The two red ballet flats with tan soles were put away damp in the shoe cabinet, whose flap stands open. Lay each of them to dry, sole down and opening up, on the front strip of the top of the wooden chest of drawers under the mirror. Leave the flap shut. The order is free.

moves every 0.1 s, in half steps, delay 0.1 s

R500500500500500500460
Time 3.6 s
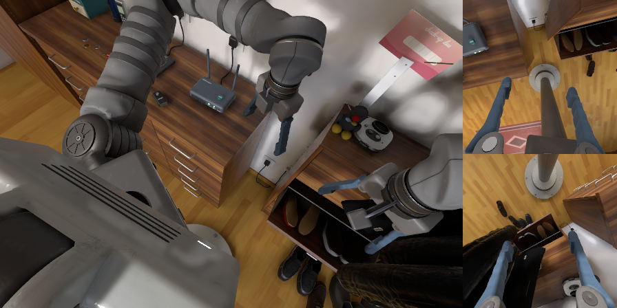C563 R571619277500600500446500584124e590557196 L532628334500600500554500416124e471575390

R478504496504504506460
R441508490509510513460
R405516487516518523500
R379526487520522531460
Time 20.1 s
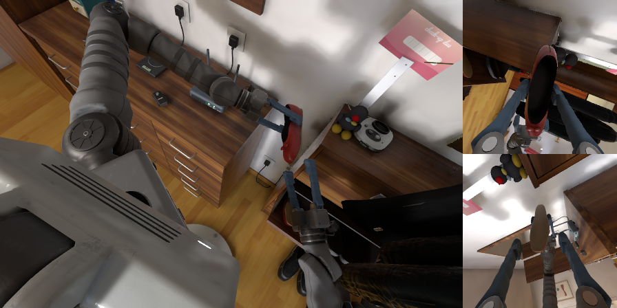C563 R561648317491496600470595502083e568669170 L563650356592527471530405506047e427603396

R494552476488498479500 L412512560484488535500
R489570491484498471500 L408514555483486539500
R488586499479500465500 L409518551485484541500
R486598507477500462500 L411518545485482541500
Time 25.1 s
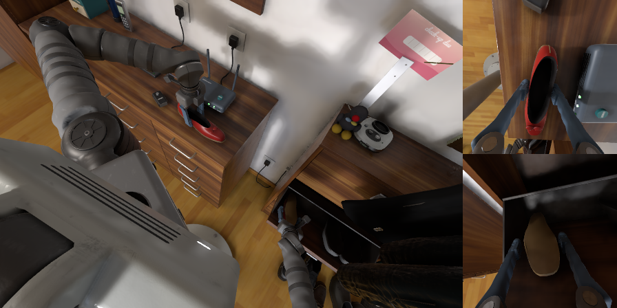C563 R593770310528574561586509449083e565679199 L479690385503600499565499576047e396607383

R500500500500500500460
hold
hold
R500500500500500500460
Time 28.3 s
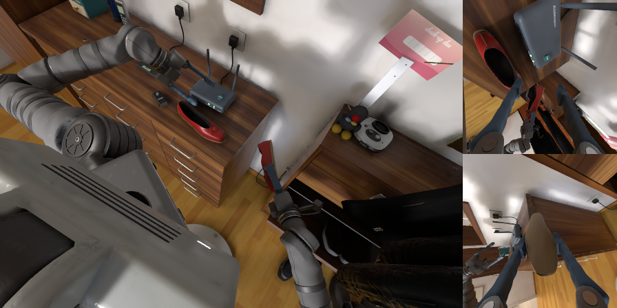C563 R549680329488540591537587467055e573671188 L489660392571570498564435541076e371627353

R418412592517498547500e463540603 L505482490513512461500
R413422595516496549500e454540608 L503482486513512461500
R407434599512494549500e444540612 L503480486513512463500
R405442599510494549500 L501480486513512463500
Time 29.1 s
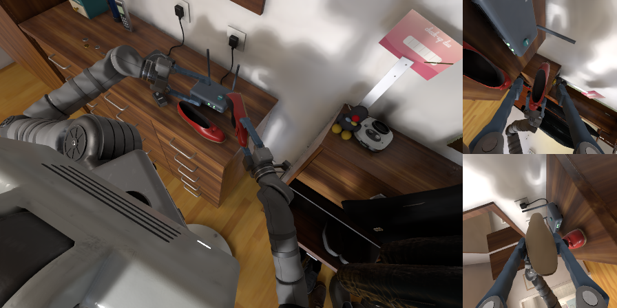C563 R520658360468514594487597481055e558682222 L489654388593536495537410522076e370646335

R446482552504494526500 L499490492505506482500
R468490530 L500494496503502490500
hold
R496498502500500502500
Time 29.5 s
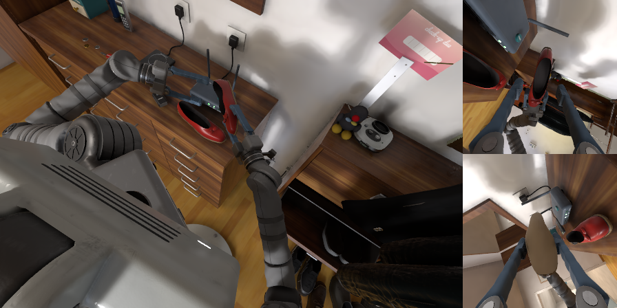C563 R512655368464508593474595482055e551683232 L489652387596527493528406519076e370649332

hold
hold
R500500500 L522504496502500500500e499490514
L544508495e500480530
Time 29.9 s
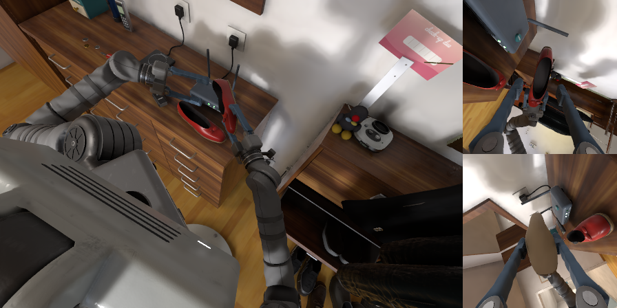C563 R511655368464508593474595482055e550683232 L489652387596527493528406518076e370649331

L566514493504498500500e505480546
L576516495e514488553
L574516495e520496553
L568514495e522498549
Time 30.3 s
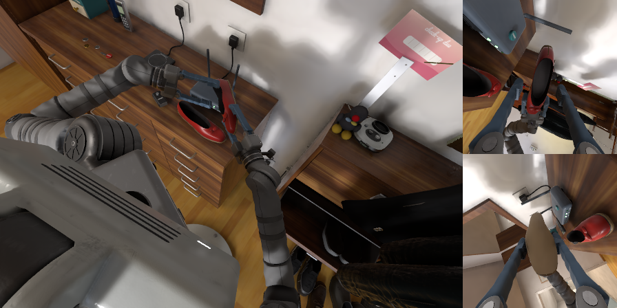C563 R511655368464508593474595482055e550683232 L500654386596527494527405517076e371647337

L556514496e521498543
L544512495502500500500e517498535
L528508498e512498521
L514504499e507500512
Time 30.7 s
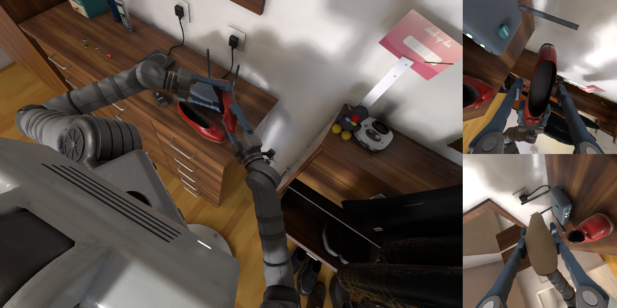C563 R511655368464508593474595482055e550683232 L509657385596527494527405517076e375646345

hold
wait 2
L500500500500500500460
L500500500500500500460
L500500500500500500460
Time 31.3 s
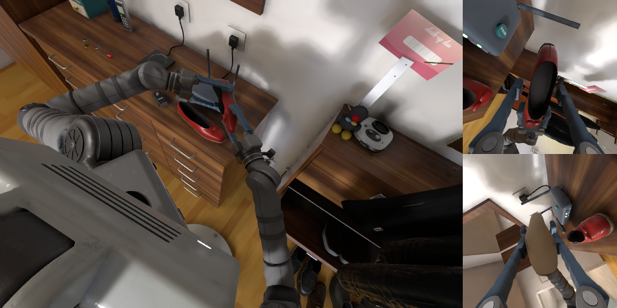C563 R511655368464508593474595482055e550683232 L510657385596527495527405516076e375646346

L500500500500500500460
L500500500500500500460
L500500500500500500490
R500500500500500500490 L500500500500500500490
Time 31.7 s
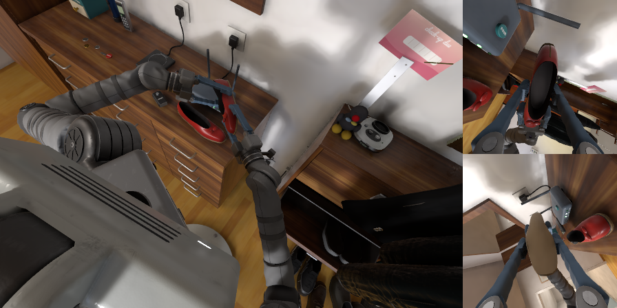C563 R511655368464508593474595481054e551683232 L510657385596527494527405516046e375646346

L500500500500500500490
L500500500500500500490
hold
hold
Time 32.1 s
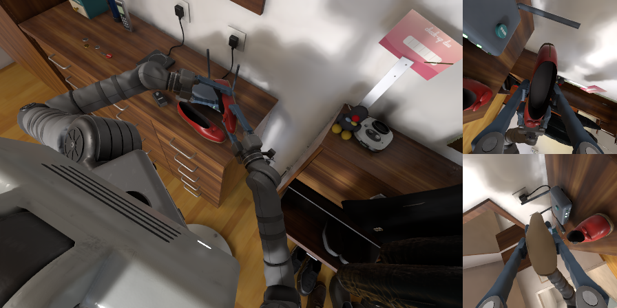C563 R511655368464508593474595481053e551683232 L510657385596527494527405516046e375646346

hold
hold
R500500500500500500525
hold
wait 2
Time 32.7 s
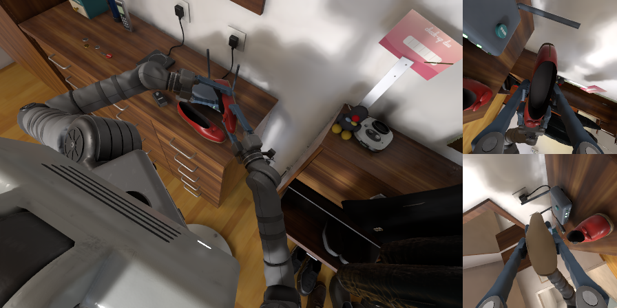C563 R511655368464508593474595481062e551683232 L510657385596527494527405516046e375646346

hold
hold
R507498483
R517496457e511508459
R529494428 L494500506498498500500
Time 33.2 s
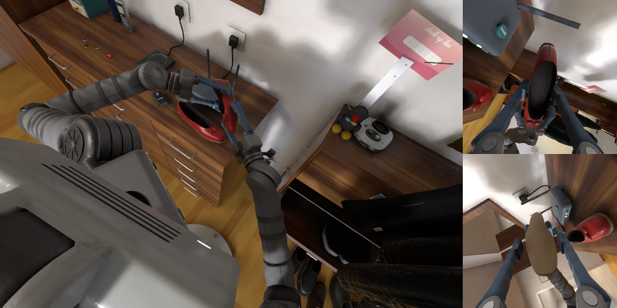C563 R511655368464508593474595481078e551683232 L510657385596527495527405516047e375646346

R534492411 L485502521498498502500
R534494413500500498500 L469504536496496506500
R533502423500500496500 L451506548495496510500
R537520433495502490500e531494428 L430510553491492517500e479470491
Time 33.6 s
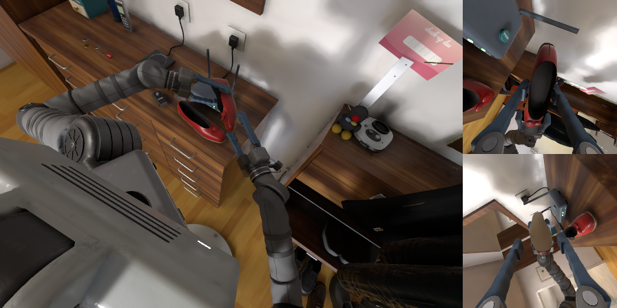C563 R516654355464509593474595481078e555684221 L508657388596528495528406517047e375646346

R546546439493504482500e531490428 L412512552488490525500e471458484
R556572444488506471500e531486428 L395514550484486531500e464448479
R565594449483506463500e531482430 L387514546482484533500
R571608451481508457500e527482434 L383514547482482535500
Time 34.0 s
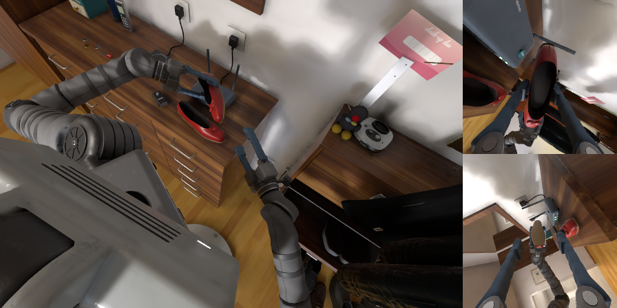C563 R523660345467515593482596478078e560682208 L495659396592539498538411524047e371640344

R575614451479508455500e522484438 L381516549482482535500
R578616448477508454500e516484441 L381518551483482537500
R582614446477508454500 L383520553481484537500
R584614442475508454500 L384520555481482535500
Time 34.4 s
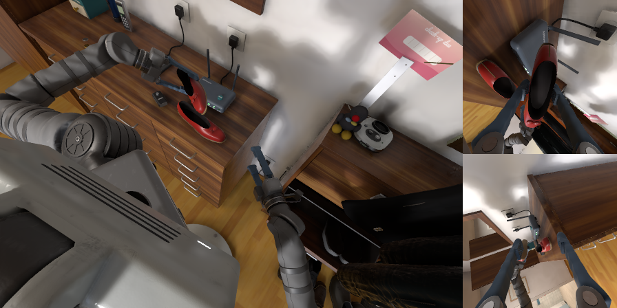C563 R535677337477532592504595468078e564679198 L476662404583556502551422537047e365630341

R586612438475508456500 L384520557481482535500
R587608434475508456500 L384520557482482535500e495438516
R589606431475508456500 L384518557483482537500e500442522
R593602427475508456500 L384516557483482537500
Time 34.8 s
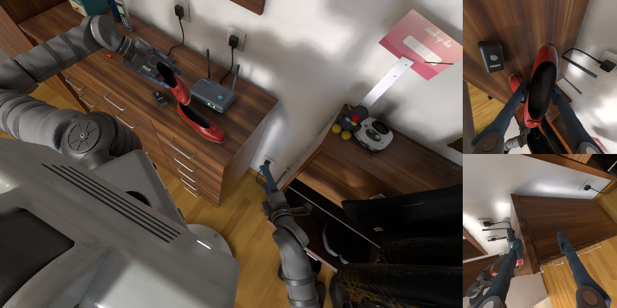C563 R549696327491548587525586455078e566677188 L457665413570571502561438550047e363619343

R593600425473506456500 L382516557483480537500
R595594423473506456500 L384512557482482535500
R595590421473506456500e493490458 L384508557482482535500e517444539
R592584419473506456500e489494461 L384502557483482537500e523446542
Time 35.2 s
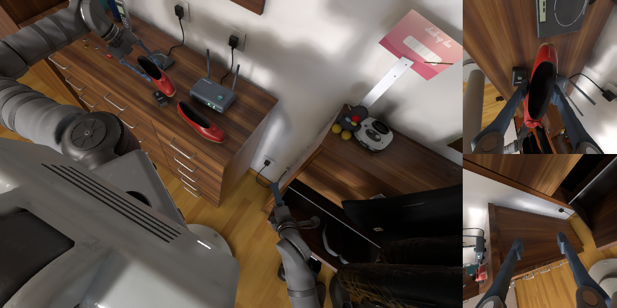C563 R564712315507560579543570443078e566674180 L438667422555584501566456562047e364609347

R588576417471506456500e487496465 L382496557483482537500e527448546
R584568420471506456500e490496471 L384492557483482537500e532450550
R580560420469504456500e488498475 L386490554483482537500
R578556420469504458500e488498479 L393496550484482533500
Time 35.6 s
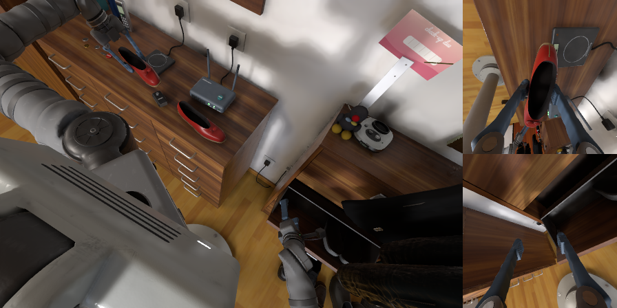C563 R579725302526568569556548432078e565673174 L419667431538593496566476572047e368601354

R577552422469506458500e487500481 L405508543486484531500
R575554428471506460500 L420526536488488525500
R576560436473506464500 L438544529491492521500
R573564453478504470500 L457556521495494514500
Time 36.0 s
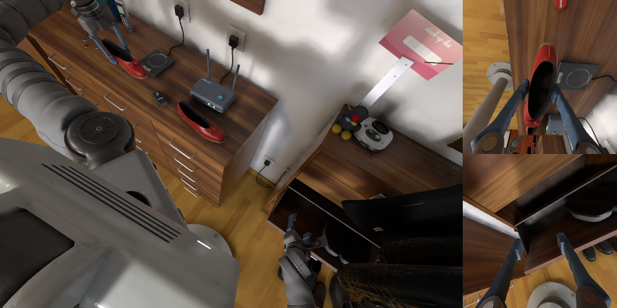C563 R591734290543570556563522425078e563672171 L403668438522597491562493579047e374596362

R564564471484502479500 L473560514497496510500
R545552487491502487500 L484550507
R526532496 L494532502
hold
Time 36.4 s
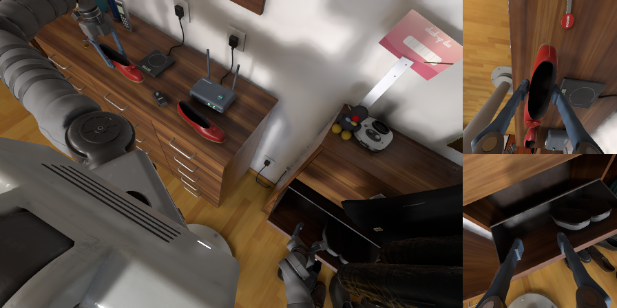C563 R602744284554569549563505423078e562674172 L398677441516598488560500580047e378598367

R504504498 L500504500
hold
hold
R517522513 L500520500
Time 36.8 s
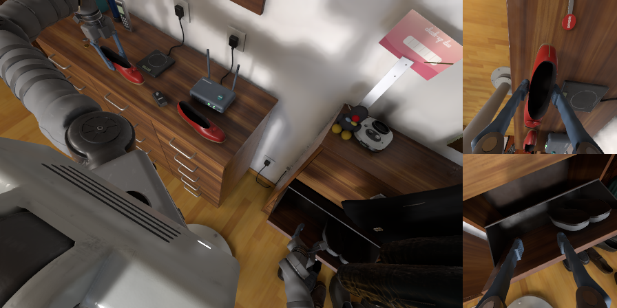C563 R603746283555568548563504422078e562674173 L397679441515598488559500580047e378598367

R536546525 L500540500
R553566538 L500552500
R559572540 L500552500
R556564532 L500544500e502518504
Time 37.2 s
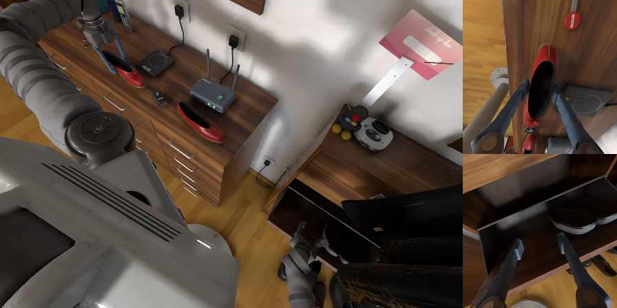C563 R609753288555568548563504422078e563676178 L397685441515598488560500580047e379599368

R552552520 L500534500
R548532503 L500522500
R545516489
R545506479
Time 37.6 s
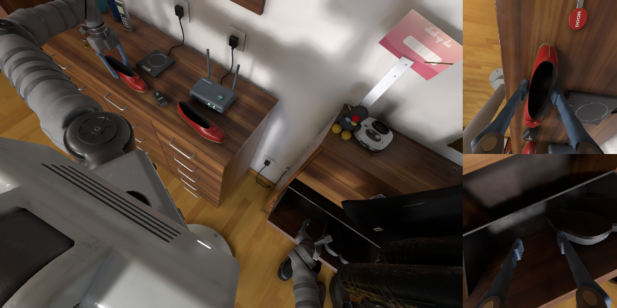C563 R618761291555568548563504422078e564677187 L397690441515598488559500580047e379602369

R536500473
R508484471
R472464470
R436444469
